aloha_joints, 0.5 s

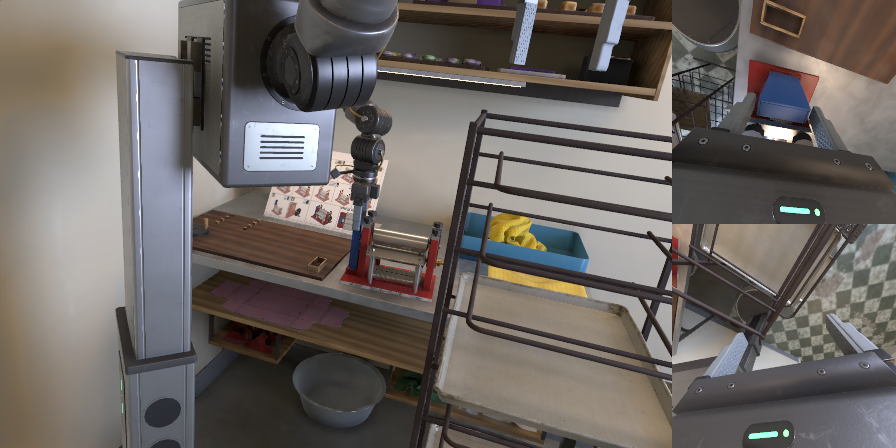R joints 9 140 21 125 -77 56 138, 301 -414 1450, 0 0 -100, 0 -100 0, 110. L joints 85 39 -113 103 -66 -10 112, 479 285 987, 0 0 -100, 66 75 0, 76. Torso joints 924. Base. Camera -226 -862 1423, 46 83 -32, 89 -45 10
[1.487, 0.674, -1.967, 1.803, -1.144, -0.166, 1.952, 0.69, 0.149, 2.442, 0.361, 2.174, -1.337, 0.979, 2.401, 1.00, 0.924, 0.000, 0.000, 0.000]

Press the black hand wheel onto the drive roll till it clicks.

[1.557, 0.800, -2.035, 1.943, -1.291, -0.088, 1.991, 0.94, 0.151, 2.443, 0.360, 2.171, -1.339, 0.980, 2.396, 1.00, 0.923, 0.000, 0.000, 0.000]
